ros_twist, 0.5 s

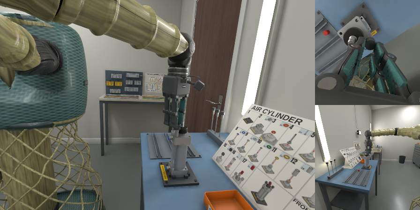R 604 -413 220, 0 0 -100, -80 -60 0, 19. Base. Camera 471 -862 376, 16 96 -22, 99 -15 6

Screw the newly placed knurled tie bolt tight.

twist: {linear: {x: 0.000, y: 0.000, z: 0.000}, angular: {x: 0.00, y: 0.00, z: -0.06}}
gripper: {position: 0.034}
cmd_vel: {linear: {x: 0.000, y: 0.000}, angular: {z: 0.000}}
